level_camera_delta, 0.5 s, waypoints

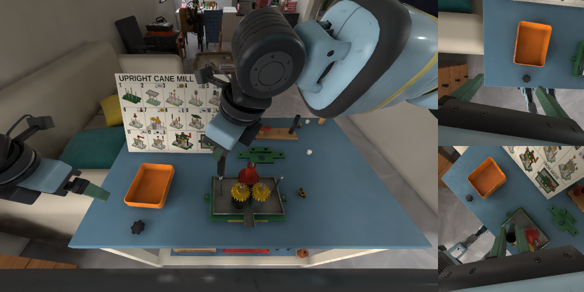R 2 263 222, -23 96 13, 50 0 87, 18. L -311 324 158, 2 99 16, 98 1 -18, 110. Base. Head 0 48. Camera 509, 0 74 67, 100 0 0

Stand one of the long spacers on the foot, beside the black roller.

R499511501499500498482 L500500500 B500500500
